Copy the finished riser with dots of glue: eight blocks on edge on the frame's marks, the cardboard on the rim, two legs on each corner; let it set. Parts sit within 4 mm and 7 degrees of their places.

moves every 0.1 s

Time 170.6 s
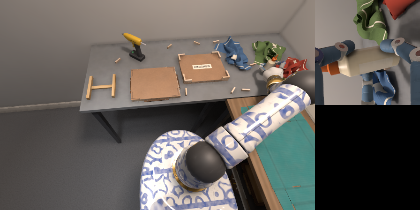C560 R662656406537527589450586495045t500471646i526514646m472516647e600582311 E494560

R469477515496485480500
R460479520494479474500
R454482521494477470500
R452484519496477469500
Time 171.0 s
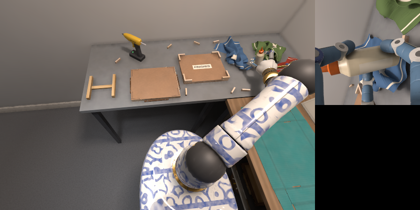C560 R645648414519523595490597479045t500471646i526515646m471517647e594575314 E494560

R454488515498478472500
R456489512499479474500
R453491509501479472500
R449490508503477470500t500502499i494501498
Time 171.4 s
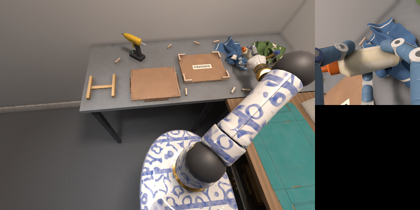C560 R625644419498519598535592483045t500471646i526515646m471517647e589572318 E494560

R449491506504477471500
R450492503505478472500t500502500
R448493499507478472500i495500499m509496497
R444493496509476471500
